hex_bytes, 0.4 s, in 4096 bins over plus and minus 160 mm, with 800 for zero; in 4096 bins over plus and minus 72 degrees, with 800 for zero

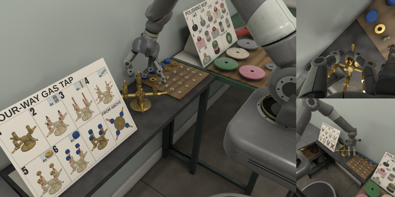R -56 621 983, -34 94 -4, 93 34 11, 9, tips 0 -17 176, 30 124 157, 0 15 178, -30 125 157. Base. Camera 727, 0 61 79, 100 0 0

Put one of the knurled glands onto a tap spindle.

8928047A0800800800F328008008008008008008007F8802800800800800800800
